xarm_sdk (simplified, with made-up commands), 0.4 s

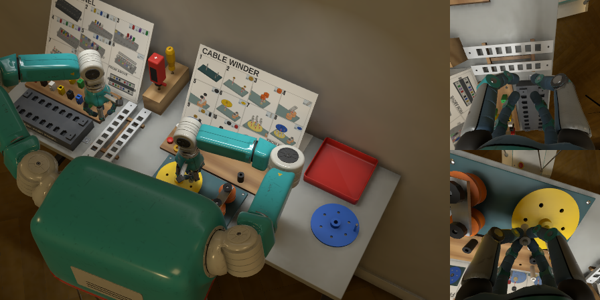R 353 2 98, -1 0 -100, 62 79 -1, 11, tips 0 -12 122, 12 0 122, 0 12 122, -13 0 122. L 409 326 184, -1 0 -100, -84 -54 1, 28, tips 0 21 123, 21 0 123, 0 -21 123, -21 0 123. Base. Camera -544 -460 1675, 53 21 -82, 37 -93 1
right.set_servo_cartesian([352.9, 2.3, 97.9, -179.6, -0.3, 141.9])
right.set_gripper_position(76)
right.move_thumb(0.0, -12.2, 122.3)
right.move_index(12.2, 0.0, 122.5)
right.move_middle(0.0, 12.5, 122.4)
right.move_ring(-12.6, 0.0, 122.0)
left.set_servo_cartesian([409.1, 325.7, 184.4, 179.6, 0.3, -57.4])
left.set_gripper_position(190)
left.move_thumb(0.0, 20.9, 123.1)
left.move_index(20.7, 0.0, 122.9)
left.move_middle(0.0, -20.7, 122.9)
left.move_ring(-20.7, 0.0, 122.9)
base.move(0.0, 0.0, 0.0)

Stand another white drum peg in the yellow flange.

right.set_servo_cartesian([352.5, 2.9, 77.3, -179.5, -0.4, 141.9])
right.set_gripper_position(0)
right.move_thumb(0.0, -4.9, 119.0)
right.move_index(2.0, 0.0, 116.4)
right.move_middle(0.0, 0.8, 116.3)
right.move_ring(-2.4, 0.0, 117.0)
left.set_servo_cartesian([409.2, 325.6, 184.6, 179.6, 0.3, -57.4])
left.set_gripper_position(191)
left.move_thumb(0.0, 20.2, 123.3)
left.move_index(21.0, 0.0, 123.0)
left.move_middle(0.0, -21.0, 123.0)
left.move_ring(-21.0, 0.0, 123.0)
